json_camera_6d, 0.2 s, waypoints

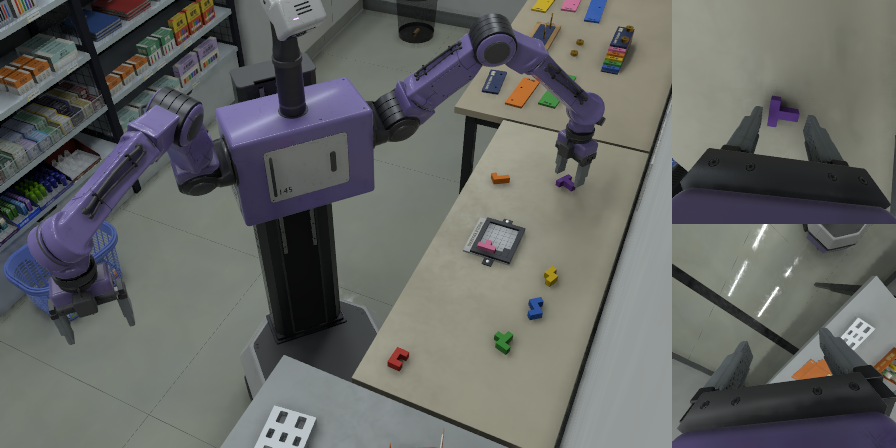R -415 178 1213, 6 73 69, 94 -28 21, 94. L 619 -130 1826, 5 73 68, 50 57 -65, 59. Base. Camera 1233, -6 -73 -69
{"right": {"position": [-0.415, 0.178, 1.213], "rotation": [-0.345, -0.630, 0.696, 0.937, -0.276, 0.215], "gripper": 0.094}, "left": {"position": [0.619, -0.130, 1.826], "rotation": [0.863, -0.378, 0.335, 0.502, 0.571, -0.650], "gripper": 0.059}, "base": [0.000, 0.000, 0.000]}

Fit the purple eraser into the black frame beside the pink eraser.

{"right": {"position": [-0.415, 0.179, 1.213], "rotation": [-0.345, -0.629, 0.696, 0.937, -0.276, 0.215], "gripper": 0.094}, "left": {"position": [0.619, -0.119, 1.837], "rotation": [0.863, -0.382, 0.331, 0.502, 0.568, -0.653], "gripper": 0.051}, "base": [0.000, 0.000, 0.000]}
